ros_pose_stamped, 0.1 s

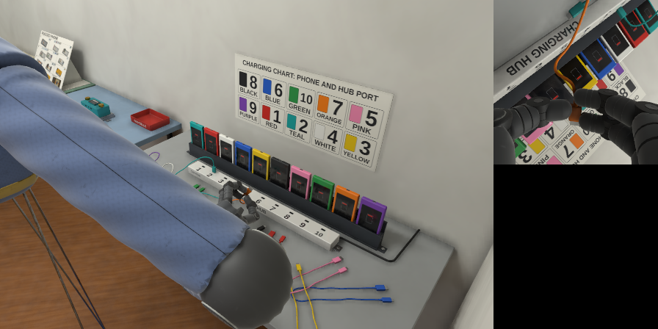R 664 -285 959, 88 48 -7, -32 67 67, 5, tips 0 -16 158, 15 7 161, -15 15 160. Base. Camera 39 -950 1661, 58 61 -54, 73 -69 1
pose: {position: {x: 0.6643, y: -0.2848, z: 0.9586}, orientation: {x: 0.085, y: 0.725, z: 0.396, w: 0.557}}
gripper: {position: 0.0045}
thumb: {thumb_x: 0.0000, thumb_y: -0.0162, thumb_z: 0.1585}
index: {index_x: 0.0152, index_y: 0.0069, index_z: 0.1608}
middle: {middle_x: -0.0152, middle_y: 0.0149, middle_z: 0.1605}
base: {forward: 0.0000, left: 0.0000, turn_left: 0.000}

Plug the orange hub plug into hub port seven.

pose: {position: {x: 0.6741, y: -0.2896, z: 0.9586}, orientation: {x: 0.252, y: 0.667, z: 0.508, w: 0.484}}
gripper: {position: 0.0000}
thumb: {thumb_x: 0.0000, thumb_y: -0.0055, thumb_z: 0.1522}
index: {index_x: 0.0152, index_y: -0.0024, index_z: 0.1549}
middle: {middle_x: -0.0152, middle_y: 0.0050, middle_z: 0.1558}
